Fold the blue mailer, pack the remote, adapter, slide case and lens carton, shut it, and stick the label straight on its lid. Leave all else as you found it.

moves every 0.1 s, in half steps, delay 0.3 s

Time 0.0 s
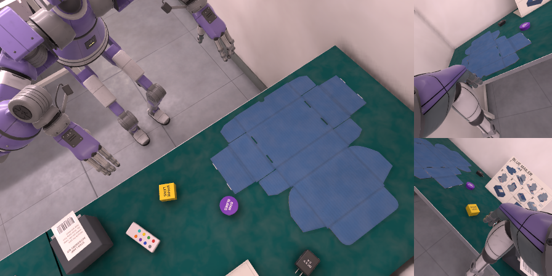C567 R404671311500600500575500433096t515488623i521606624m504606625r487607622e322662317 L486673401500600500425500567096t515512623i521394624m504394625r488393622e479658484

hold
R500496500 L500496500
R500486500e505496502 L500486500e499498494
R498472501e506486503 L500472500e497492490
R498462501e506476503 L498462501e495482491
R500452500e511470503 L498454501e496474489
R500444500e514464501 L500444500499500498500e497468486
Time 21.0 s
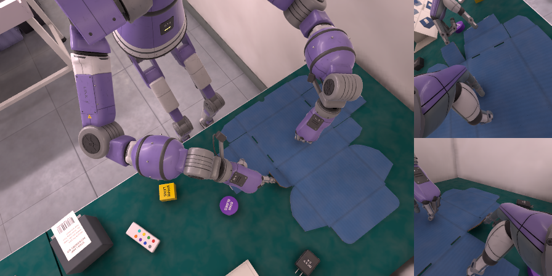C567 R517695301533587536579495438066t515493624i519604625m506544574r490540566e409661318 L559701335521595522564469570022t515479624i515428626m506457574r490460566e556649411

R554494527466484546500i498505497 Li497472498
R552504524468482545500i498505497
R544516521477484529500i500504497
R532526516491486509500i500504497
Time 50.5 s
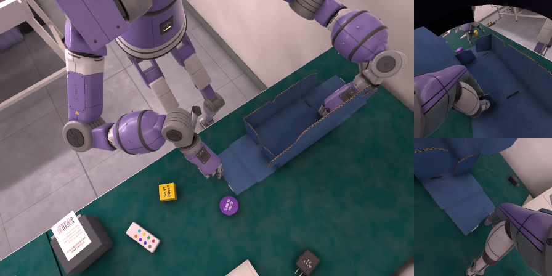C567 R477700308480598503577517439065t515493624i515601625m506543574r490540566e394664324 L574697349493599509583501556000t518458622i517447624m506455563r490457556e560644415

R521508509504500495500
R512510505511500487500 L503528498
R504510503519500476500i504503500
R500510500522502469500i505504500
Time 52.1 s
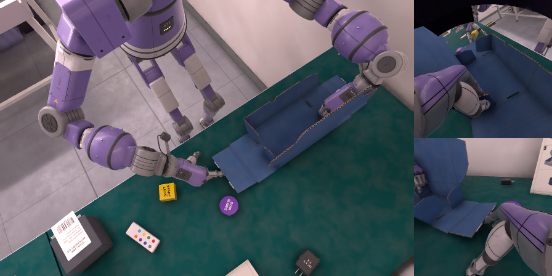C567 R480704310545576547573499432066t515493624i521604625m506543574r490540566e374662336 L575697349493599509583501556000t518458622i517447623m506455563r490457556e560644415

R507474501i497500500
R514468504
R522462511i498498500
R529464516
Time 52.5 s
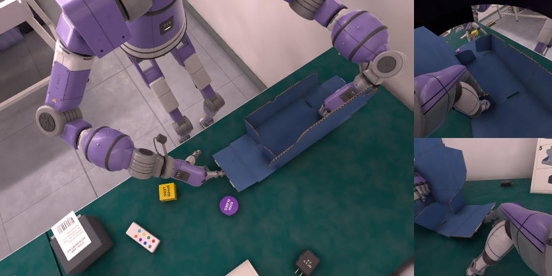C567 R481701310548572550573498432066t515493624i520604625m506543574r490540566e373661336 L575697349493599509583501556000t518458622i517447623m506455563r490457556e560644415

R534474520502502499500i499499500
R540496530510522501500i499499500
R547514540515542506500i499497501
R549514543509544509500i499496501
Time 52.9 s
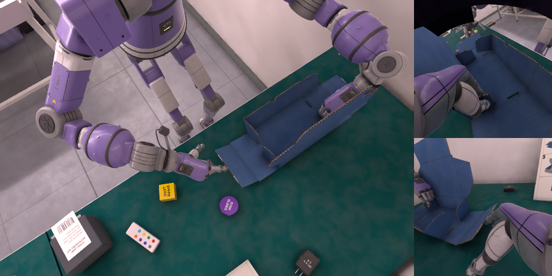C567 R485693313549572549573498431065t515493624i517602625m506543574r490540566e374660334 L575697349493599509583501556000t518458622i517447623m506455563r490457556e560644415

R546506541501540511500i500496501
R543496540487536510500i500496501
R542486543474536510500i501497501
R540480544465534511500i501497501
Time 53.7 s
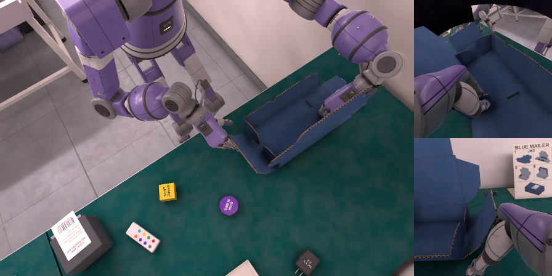C567 R502690329560580508527490404062t515493624i515596626m506543574r490540566e397685362 L575697349493599509583501556000t518458622i517447623m506455563r490457556e560644415

R551486492468492513500e543492437
R545492482477480515500e528488434
R539496483485476515500i501500500
R526500490492484511500t501501501i501501500
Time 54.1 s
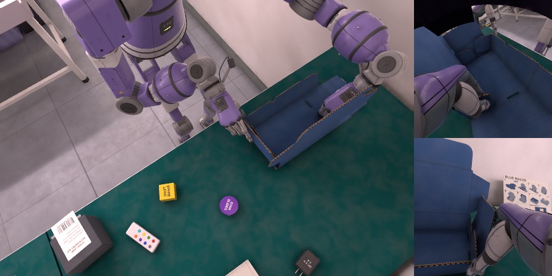C567 R512686333551583475514464408062t515493624i515594627m506543574r490540566e414688367 L575697349493599509583501556000t518458622i517447623m506455563r490457556e560644415

hold
Rt502502501i502502500
hold
Rt502503501
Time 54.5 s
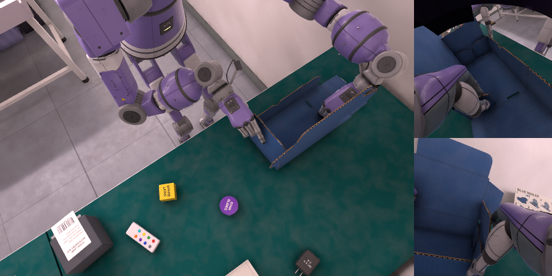C567 R517685330546584473529457414063t514491624i514594626m506543574r490540566e419686356 L575697349493599509583501556000t518458622i517447623m506455563r490457556e560644415

Ri503502500 L501530502
hold
R507504496500502504500
R509504495500506509500i502502500
R511504496500508509500t501503501
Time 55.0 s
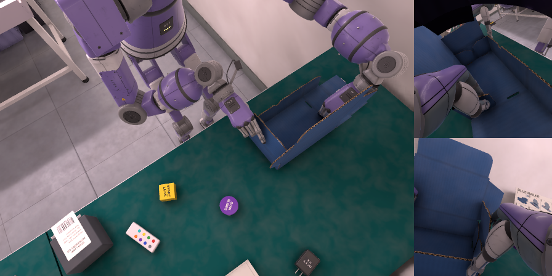C567 R517685331546584473529457415063t515492624i515596626m506543574r490540566e419686356 L575697349493599508583501556000t518458622i517447623m506455563r490457556e560644415

R511506496500508509500
R508504498499506507500t501502501i501501500
R506504499i500499500m500500498r500500498
R505504497501500502500t500502501m500500497
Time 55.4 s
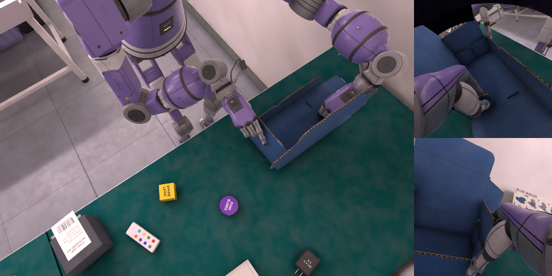C567 R518685330541586471527458413064t515492624i515599626m506543574r490540566e423686357 L575697349493599508583501556000t518458622i517447623m506455563r490457556e560644415

Rr500500497
Rm500500498r500501498
R503504498500496500500i500501500
R509502500496482500500t501501500 Lt502473486i506527485
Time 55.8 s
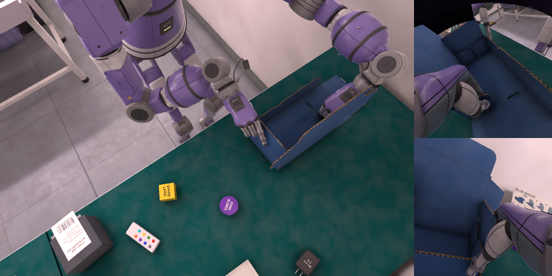C567 R518685330538587470526458413064t514492624i515599626m506544572r490540565e425686358 L575697349493599508583501556000t518458622i517447623m506455563r490457556e560644415

R515500503491470505500m500500501r500500501 Lt501475487i505526486
R520502503493470516500t500502501i502499501 Lt501475488i505525487
R524506503498476526500t499504501i503498501m500500499r500499500e523484464 Lt501476488i505524487
R524510503501482531500r500500499
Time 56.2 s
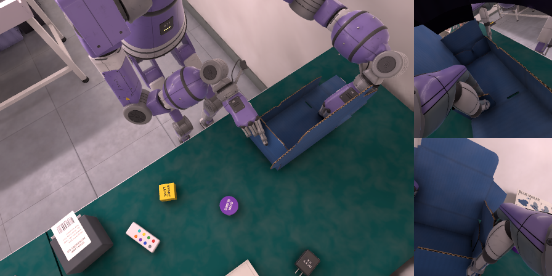C567 R519685330540587471534456417064t515493624i512599625m506544571r490541563e423685356 L575697349493599508583501556000t518458622i517447623m506455563r490457556e560644415

R522512502504484532500t500503501
R518516499509486529500t501505501i503496501m500500499r500501499 L501524502499500498500t501477489i505523488
R517520497515490526500t501506502i503495502m500500498r500501498 L500518500494500494500
R512520498513494520500t501509502i503493502m500500497r500500497 L499512498491500491500
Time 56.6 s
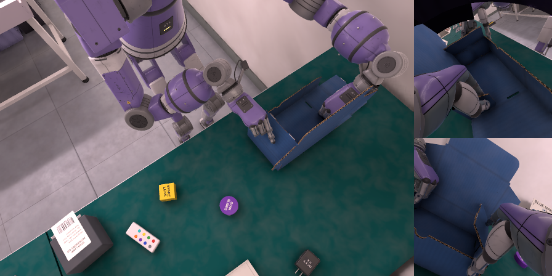C567 R522686331528592474553462424064t514493624i512600625m506544570r490541563e427683349 L575697349494599508583501556000t518458622i517447623m506455563r490457556e560644415

R508516498511496512500t501505501i502496501m500500497r500500497 L499506498488498491500
R505516497512494509500t501503501i503498501 L499500498489498492500
R504518495512494509500t501505501i503496501m500501498r500501498 L500498496490500494500
R503518496512496509500t501504501i502498501
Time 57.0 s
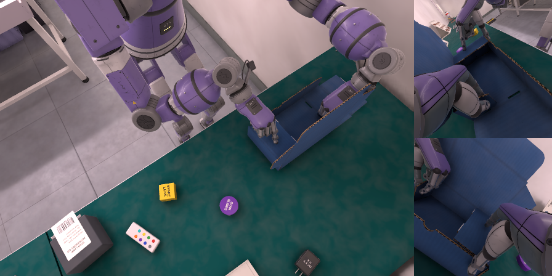C567 R524688331515597482562476425059t514496625i513596626m506544568r490541560e434680347 L574696349498600503582500557000t518458622i517447623m506455563r490457556e560646419

R500516496510498510500t500506501i501496501
R493516495509490509500t500505501e494494485
R485514494506478506500t500507501i501494501m500500499r500500499e472490465
R475510496505466504500t499506501e454490459
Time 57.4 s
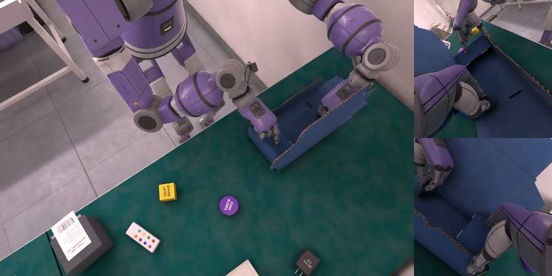C567 R524689331511599488566484426061t515495625i514597626m506545565r490542558e436679346 L574696348502600497582500557000t517459623i517447623m506455563r490457556e560647424

R470506499505462504500t498505501i500494501m500500498r500501499e448492465 Le504494503
R478504501504476503500t498501500i500497501m500500499
Rt499498499i500498500m500500501r500500501
Rt499496499i500499500m500499503r500499502 L501502502
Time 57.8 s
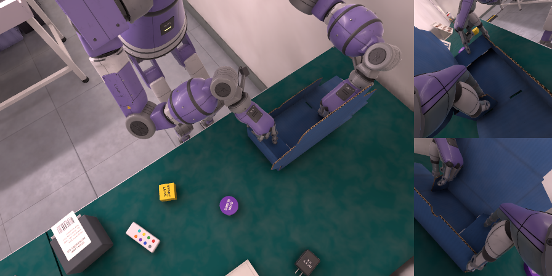C567 R521690330508599493579489440055t517500626i516596626m506545564r490542557e431678340 L574696348502600497582500557000t517459623i517447623m506455563r490457556e560647424

Ri500499500m500499504r500498503
Rt500493499i500505499m500500506r500499506 L500502500
R496508500502496503500t500498499i500504499m500500508r500498507
R490506494503474505500t500502500i500501500m500500506r500499505
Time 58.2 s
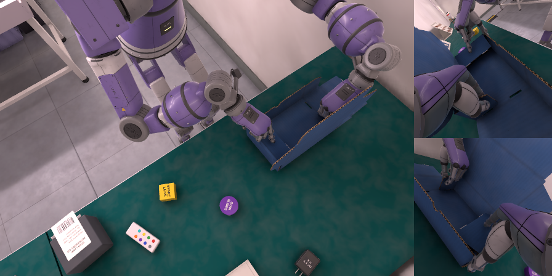C567 R519690330509599494583489446057t515498626i515596626m506544566r490542558e427677337 L574696348502600497582500557000t517458622i517447623m506455563r490457556e561646424

R485502485503454505500t500514502i500488502m500500501r500500501
R488502482502456503500t501526502i501474503m500500497r500500497
R495502482502466503500t501528500i501470502r500500497
R499504487502478503500t501527497i501467499m500500497r500500497
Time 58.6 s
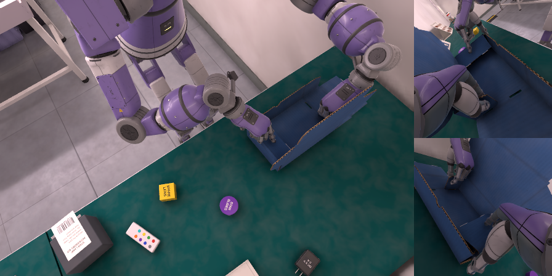C567 R518690329508600496590491457060t515497625i515600626m506544574r490540565e425676335 L574696348502600497582500557000t517458622i517447623m506455563r490457556e561646424

R502504487503486501500t500516497i501478498m500500497r500500497
R501504490503490501500t501513497i501482497m500500497
R502502492501490502500t501504499i500494499 Lt503476489i504522489
R502502492501492502500t501500500i500501500m500500501r500500501
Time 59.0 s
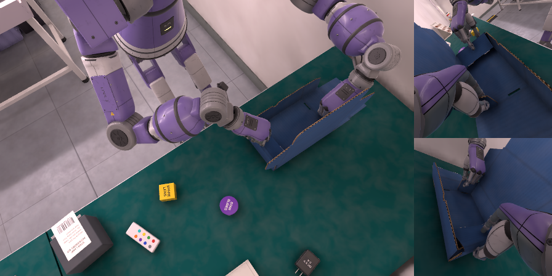C567 R518689326507600498597493479019t515525626i516574628m506544570r490540562e422671328 L574695348502600497582500557000t516458622i517447624m506455563r490457556e561646424

R502502495501492502500t500498501i499505501m500500502
R502502495499490503500t500497500i499505500
R502502495501488502500t500501500i499501500
R502502495501486502500t501500500i500501500
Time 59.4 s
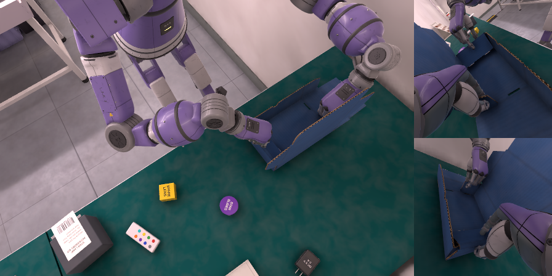C567 R518689325507600499599493486017t515526625i517570628m506544568r490540560e422670326 L574695348502600497582500557000t516458623i517446624m506455563r490457556e561646424

R502502495501486502500t500499500i500502500
R504502495501486502500t500493500i499508499m500500501r500500501
R504502495500488500500t500500499i498500498m500500502r500500502 Lt504477488i504523488
R504500495498488501500t500496499i498503497m500500502r500500503
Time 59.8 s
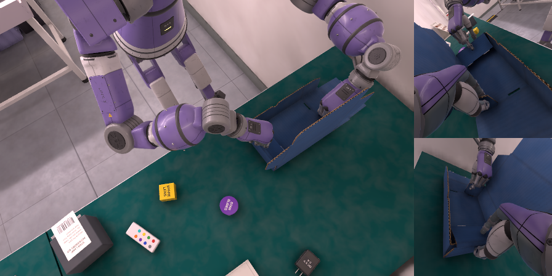C567 R519689324506600500600494496019t515525626i517574628m506544569r490540561e422668324 L574695348502600497582500557000t517458623i517446624m506455563r490457556e561646424

R504500495499486503500t500498499i499498498m500500503r500500503
R506500494500486500500t500495500i499499498
R506502494501488497500t501503500i500498500m500500502r500500502
R506500494502490499500i500496501
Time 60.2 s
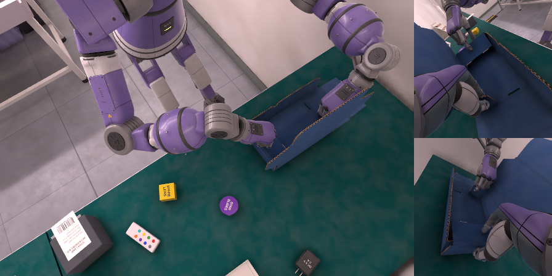C567 R520689323506600500600494505024t515522625i515577626m506544571r490540563e423666323 L574695348502600497582500557000t517458623i517446624m506455563r490457556e561646424

R506500494500490500500t500506500i500494501m500500501
R508500493501490497500t500505499i500495500
R509502491502494495500t500501500i500494500
R508508493502492487500i500494500
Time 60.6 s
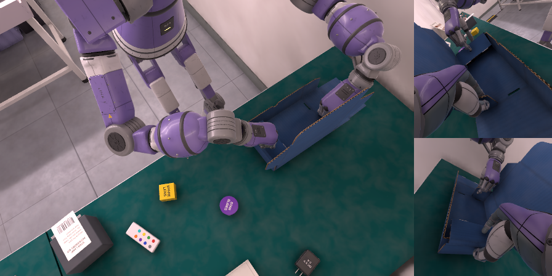C567 R521688322506600501599494516022t515522625i515574626m506544574r490540566e424664321 L574696348502600497582500557000t517458622i517446624m506455563r490457556e561646424

R506516499504488482500i500494500
R505522502503486489500t501510498i501493498
R507522501499480503500m500500498r500500499
R508524507489458529500t501511498i501494499r500500498
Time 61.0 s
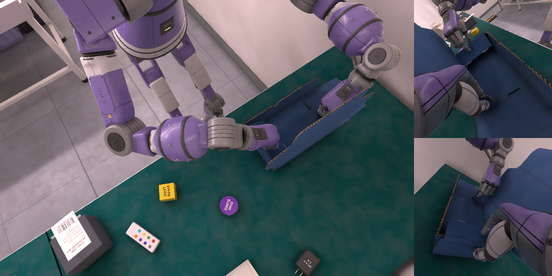C567 R523689321513599503596486523020t515522625i515569626m506543574r490540566e424664321 L574696348502600497582500557000t517458622i517446624m506455563r490457556e561646424

R509524511477442549500t500510498i500494499m500500497r500500497
R509526511477456549500t500510498i500494499
R505526509481484536500t501512498i501494499m500500498
R501522506487496521500t501514497i501495499r500501499
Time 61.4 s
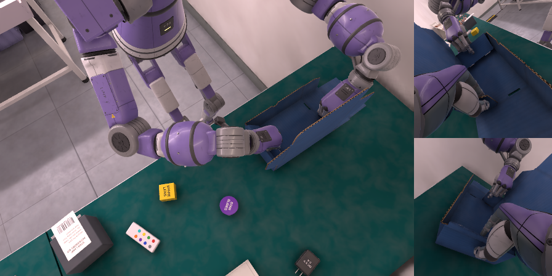C567 R524693321502600500589498545014t515525624i516565625m506544572r490540565e429662320 L574695348502600497582500557000t517458622i517446624m506455563r490457556e561646424

R499518503492500514500t501515496i501495499m500500499r500501498
R501516502t502516496i501495499m500500499
R499512503t502517496i501495499
Rt501518495i500494498m500500499
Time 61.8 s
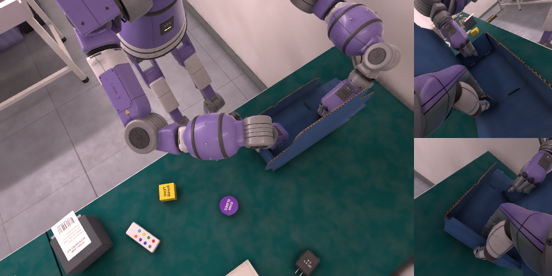C567 R524696322481597487580523556013t515525624i516562624m507543570r490541563e443654318 L574696348502600497582500557000t517458622i517446624m506455563r490457556e561646424

R497512502
Rt502520494i501492498m500500499r500500499 Lt505477489
R498510501
R498510501t503521494i502490497m500500499
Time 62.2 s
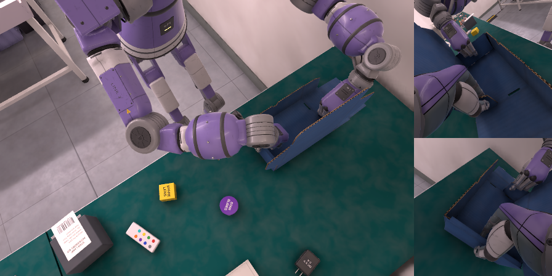C567 R524697322479597486580525555010t515527624i516560623m507543569r490541561e444654318 L574696348502600497582500557000t517458622i517446624m506455563r490457556e561646424

R498512501
R498518501500500500500t503522493i502488496m500501499r500500499
R498524501502500499500t503523492i502488496
R497524502503500498500t502525491i501488496m500500499r500501499
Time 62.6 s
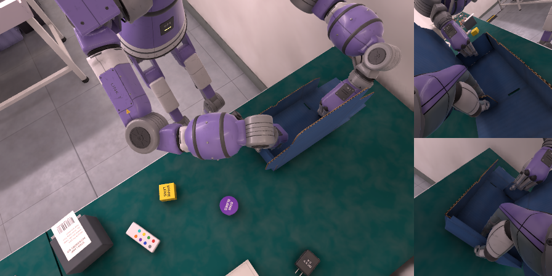C567 R523697321479597486580525555009t515528624i516560624m507544568r490541560e444654318 L574696348502600497582500557000t517458623i517446624m506455563r490457556e561646424

R497522502503500498500t501524492i502486495m500500499
hold
Rt502526491i503485494m500500499r500500499
hold
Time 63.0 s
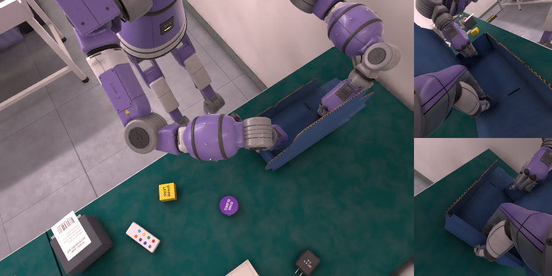C567 R523698321481597487580523555007t516529624i516556622m507544567r490542559e443655319 L574695348502600497582500557000t517458623i517446624m506455563r490457556e561646424

Rt502528489i502484493m500500499
Rt502529489i502484493r500500499
R492512498t503530488i504483492m500501498r500501499
R485506494t502522493i503488495 L501502497
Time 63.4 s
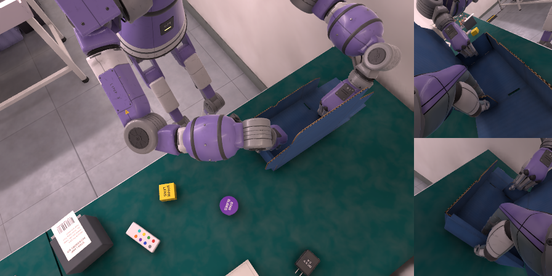C567 R523698321482598487580522555007t516528624i517555622m507544566r490542558e442655319 L574696348502600497582500557000t517458623i517446624m506455563r490457556e561646424

R488504495t501507498i501495498m500499500r500500501 L498502497
R491502496502500499500t500498501i500497500m500499501r500499501
R491492496508500489500i500496499 L496502497
R491482496514500481500 L496502497
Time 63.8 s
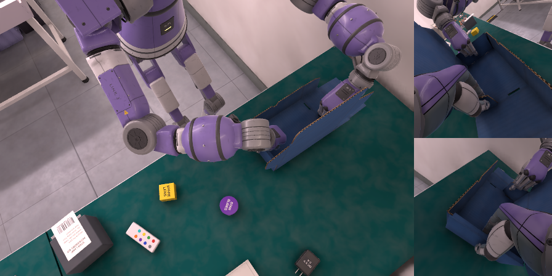C567 R522698321482598487580522555005t516531623i517557622m507545564r490543557e441655318 L574696348502600497582500557000t517458623i517446624m506455563r490457556e561646424

R493480495518500471500 L498502497
R494486497521500468500 L498502497
R494498497523500467500t501505498i501495498
R494508497522500469500t501507498i501494498 L497502499t506476488
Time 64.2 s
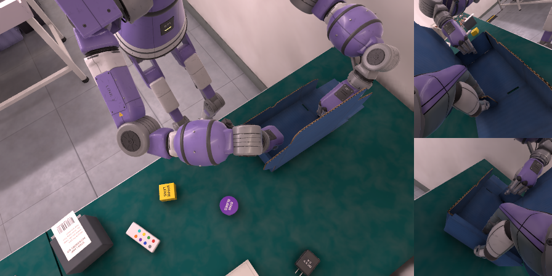C567 R522695321492600495582509557011t515526625i516558623m507544565r490542558e437657318 L573696347502600497582500557000t517458623i517446624m506455563r490457556e561646424

R495518496515500478500t500509498i499506502m499499509r500498508 L497502499
R496522497508500486500t500515497i499502501m499499508r500498507
R496524497507502492500t501524494i501493498m500499506r500500503 L499504498
R499526498509500495500t502533490i503480492m500499501r500500497
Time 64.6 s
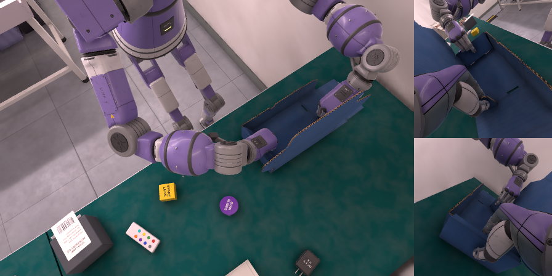C567 R521695320515598510581482556015t515521625i517557622m507545565r490542558e428662320 L573695347502600497582500557000t516458623i517446624m506455563r490457556e561646423

R499528498509500495500t503536488i504479491m500499499r500500497
R497524499507500496500t503539486i504481491m500499500r500500497 L502502499
R500512500500500504500t504542483i503483490m500498500r500500497
R500500500497500511500t504542483i502484490m500498500
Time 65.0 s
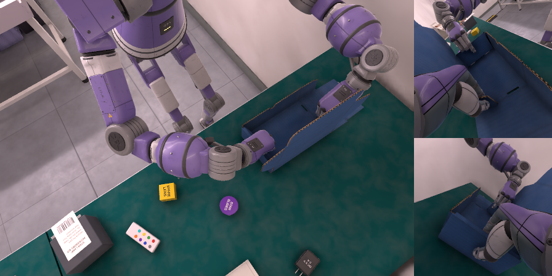C567 R521695320522597514579474556012t516523625i517552621m506547566r490540562e425664321 L572696347502600497582500557000t517458623i517446624m506455563r490457556e561647423

R503498501498502508500r500501497
R503496501500502504500i504482489
hold
Rr500501499
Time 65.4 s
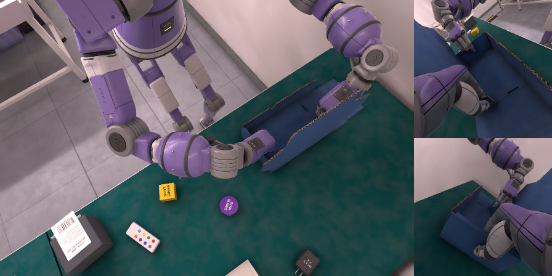C567 R521695320516598511580481556009t515526625i517550621m506549566r490540559e426663320 L573696347502600497582500557000t517458623i517446624m506455563r490457556e561647423

R501498502
hold
Rt504539483r500501499
Lt507476488i504522489
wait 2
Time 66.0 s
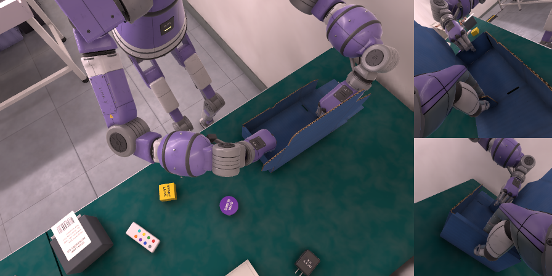C567 R521695320515598510581482556009t515526625i517550621m506549566r490542556e427663320 L573696347502600497582500557000t517458623i517446624m506455563r490457556e561647423

R494498497500500500500t502521494i502490495m500499500 L497502499
R490498494499500503500t501500500i500499500m500500501 L496502497
R495496496492500511500t500499500i500501500e506484485 L494502497
R503498501485500522500t500499500i500501500 L493502495
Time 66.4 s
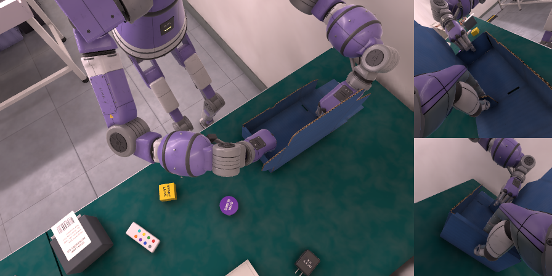C567 R521695320514598510581482556009t515526625i517550621m506549566r490543556e427663320 L573696347502600497582500557000t518458623i518446624m506455563r490457556e561647423

R506500503480500530500t500498499i500501499 L495502496
R507504505479500532500i500500499r500500501 L495502496
R507512505480500530500i500499499 L495502496
R505518504482500526500t500505499i498509503m500494507r500497510 L494502497
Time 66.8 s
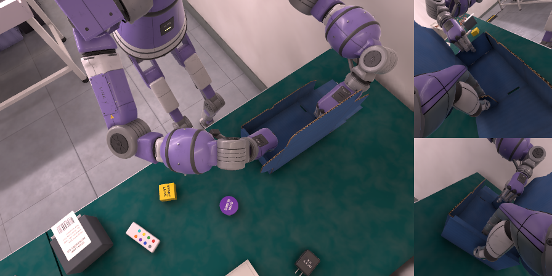C567 R520694319503600502582497557014t515524625i517554622m506549567r490543556e429660318 L571696346502600497582500557000t518458623i518446624m506455563r490457556e560647423

R501518502487500518500t501516497i500501501m500494505r500497508 L495502496
R500514500492500511500t502526493i502488495m500496501r500499503 L495502496
R500510500t503535488i505472486m500500497r500500497 L496502497
Rt503531488i505473486m500500497 L496502497
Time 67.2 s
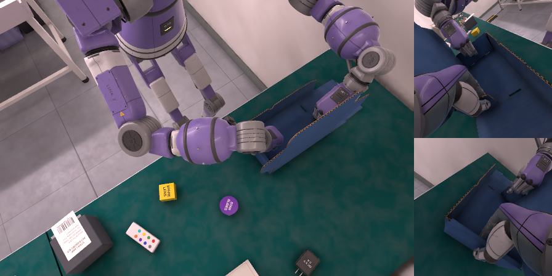C567 R520696320482598487580522555015t515523624i516559623m506545572r490541562e439655317 L570696345502600497582500557000t519458623i518446624m506455563r490457556e560647423

R500502500t503529488m500500497r500500497
Rt503530487i504478488m500500497
R497502499t503531487i504477487m500500497r500501497
Rm500500497
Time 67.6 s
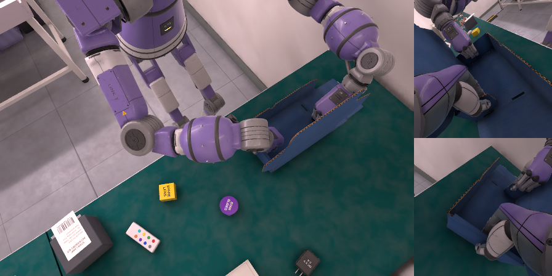C567 R520698319478596485580526555000t516533623i518551621m506544570r490540561e441654317 L569696344502600497582500557000t520458623i518446624m506455563r490457556e560647422

R499504498i505475485m500500497r500501498
R499506498
R499512498m500501498r500501499
R499518498503500496500
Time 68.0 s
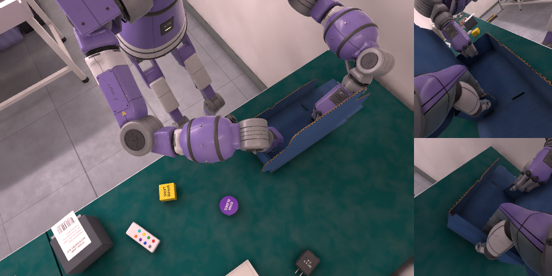C567 R520697319479597485580526555000t516534623i517552622m506544566r490541558e440654317 L569696344502600497582500557000t520458623i518446624m506455563r490457556e560648422

R497520499
R496520497503498498500t502524491i504482490m500500499
R496514497t501509498i501494498m500499500
R496508497502500499500t500500499i500501501m500500501
R496504497t500500499i500502501
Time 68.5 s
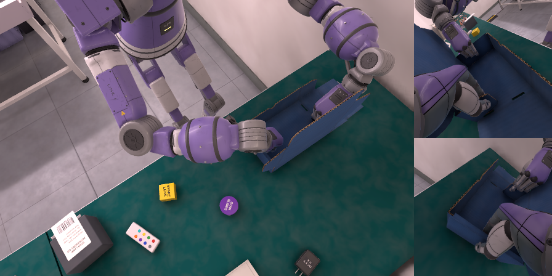C567 R520698319481597486580524555000t516533623i517551621m506545564r490543556e440655317 L569696344502600497582500557000t519458623i518446624m506455563r490457556e560647422

R496500497502500499500t500499499i500503500
R496488497508500489500t500499500 Lt503477488
R495478496515500478500
R493478495520500470500m500499499 L500502500
